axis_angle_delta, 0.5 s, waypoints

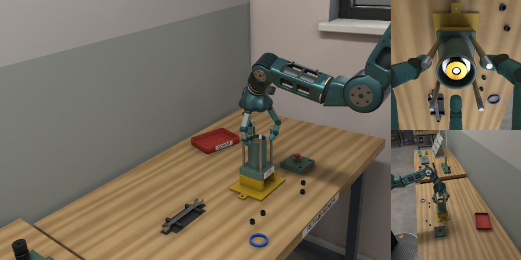R 485 221 180, 0 0 -100, -100 0 0, 74, tips 0 -45 152, 39 22 152, -39 23 152. Base. Camera -562 748 729, 87 -28 -41, -33 -94 -7

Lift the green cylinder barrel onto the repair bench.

position: 0.0 0.0 -2.4; rotation: 0.47 -0.88 0.03 0.2; gripper: 7.4; thumb: 0.0 0.0 0.0; index: 0.1 0.1 0.0; middle: 0.0 0.0 0.0
base: 0.0 0.0 0.0
